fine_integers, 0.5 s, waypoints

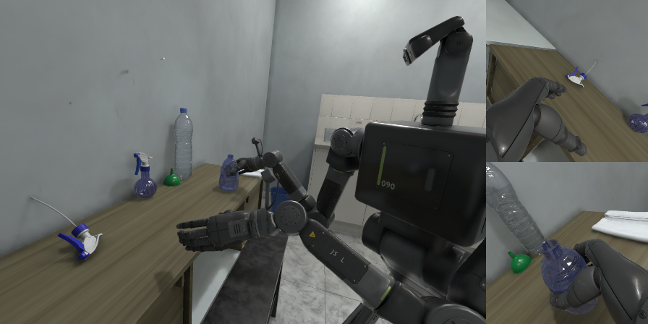R 288 -636 77, 81 -22 -55, -26 -96 0, 68, tips 16 3 125, 21 84 125, 4 88 125, -12 89 122, -27 85 109. L 540 -209 92, 24 -90 -37, -97 -26 0, 96, tips 15 12 123, 21 -106 124, 4 -106 125, -13 -107 122, -28 -104 102. Camera 711 301 385, -46 -86 -24, -89 45 7
28751,-63604,7689,26324,-3506,14257,6770,1624,308,12518,2055,8362,12539,377,8794,12503,-1231,8901,12157,-2744,8522,10948,54036,-20903,9182,17103,-13139,11534,9600,1503,1201,12308,2112,-10566,12423,397,-10620,12530,-1256,-10690,12154,-2814,-10437,10222

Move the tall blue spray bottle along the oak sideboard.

33560,-57896,10943,27204,-1327,14738,5274,1527,4008,12119,1999,6058,12229,405,7497,12318,-1171,8288,12150,-2700,8048,10931,53966,-20895,9176,17102,-13142,11540,9600,1503,1196,12310,2113,-10563,12425,397,-10617,12530,-1256,-10692,12153,-2814,-10436,10223
